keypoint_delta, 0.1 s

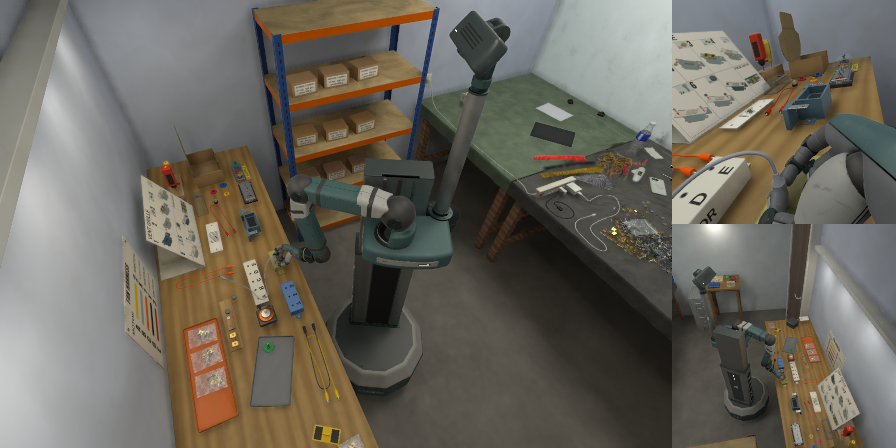R -276 1270 911, -76 56 -32, -43 -6 90, 2, tips 20 35 107, 19 58 108, 7 45 63. Base. Camera 1311, 0 75 67, 100 0 0

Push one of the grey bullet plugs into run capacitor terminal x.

R501500499502499495496498507t500494500i499505499m500499502 B500500500
